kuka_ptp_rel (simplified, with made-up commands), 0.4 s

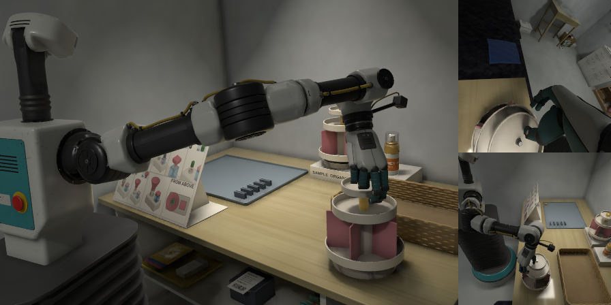R joints -6 109 56 -91 100 -65, 322 -684 1016, 19 10 -98, -83 -51 -22, 40, tips 15 19 125, 24 74 125, 6 74 125, -10 40 65, -21 39 59. Torso joints 260. Base. Camera -611 -862 1399, 83 48 -28, 47 -88 -9

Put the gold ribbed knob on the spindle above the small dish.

PTP_REL {A1 0.61, A2 2.22, A3 -1.24, A4 1.46, A5 1.84, A6 -1.49}
GRIP(40.3)
